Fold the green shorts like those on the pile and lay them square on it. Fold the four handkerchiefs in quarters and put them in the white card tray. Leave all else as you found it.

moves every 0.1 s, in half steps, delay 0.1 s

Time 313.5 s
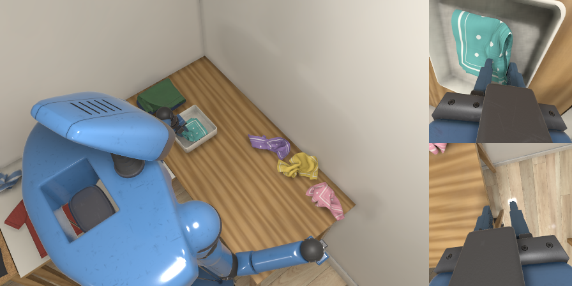C559 R584861341529593524557503418034e496843324 L444889501525595519424532443030e414844412

L492460495502500496500
L498452497504500495500
L509446499506500494500
L523444499505500492500
L548448493503500493500
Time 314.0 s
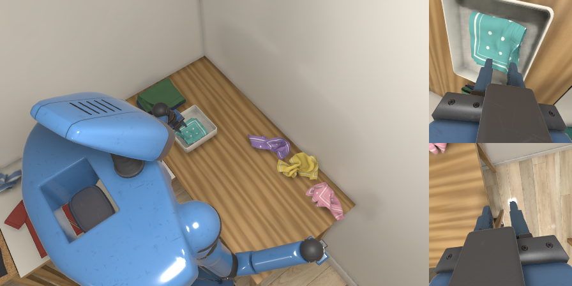C559 R584860341529593524557503418034e496843324 L444876500529593523425537444030e414845411

L570454487504502495500
L581464479502502496500
L584474472502500496500
L574484474
L555492479
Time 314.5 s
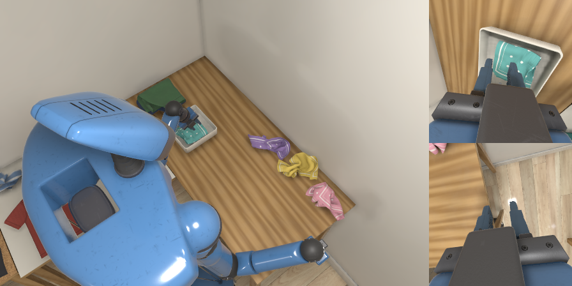C559 R584861341529593524557503418034e496843324 L464866495532591525427541446030e415844413

L529498489
L508500497
hold
hold
L518502495
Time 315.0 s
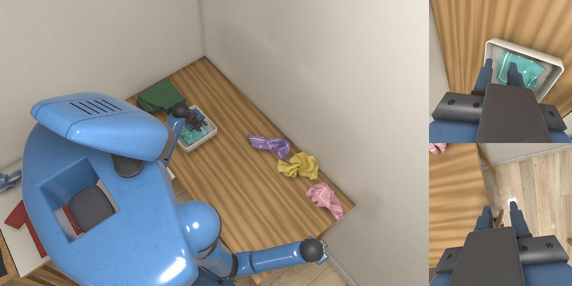C559 R584860341529593524557503418034e496843324 L470866493533591525427541446030e416844414

L540504489499498498500
L565504483499496498500
L581504479499496498500
L587506476498496497500
L587506476498496497500
